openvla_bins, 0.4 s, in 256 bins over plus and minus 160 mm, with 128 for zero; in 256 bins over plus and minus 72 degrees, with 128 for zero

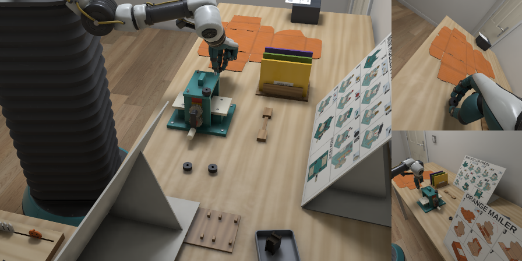R 76 -203 1368, 1 79 61, 50 -53 69, 16, tips 14 30 124, 24 61 126, 6 60 125, -10 40 61, -21 39 56. Base. Camera 720, -1 -79 -61

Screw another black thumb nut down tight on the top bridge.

106 115 52 128 124 124 2 129 132 126 128 126 127 128 127 127 128 129 126 127 129 125 128 128 128
